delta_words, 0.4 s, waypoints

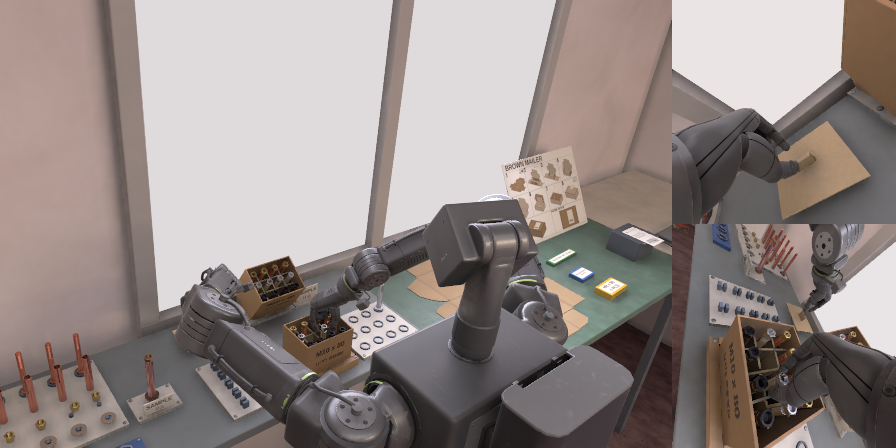R 35 861 1106, 1 100 0, -99 1 13, 10, tips 12 23 105, 13 53 106, 5 38 52, -8 35 47, -18 35 43. L -259 888 1154, -6 100 8, 68 10 -73, 9, tips 13 -24 105, 13 -54 106, 6 -36 63, -8 -34 56, -18 -33 50. Base. Camera 952, 4 46 88, 100 -8 0

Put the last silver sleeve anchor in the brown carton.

R up 8 close 1t500500500i500501500m500497506r500499506l500499504 L right 1 tipaway 0t500500500i500500500m500500500r500500500l500501499 B500500500
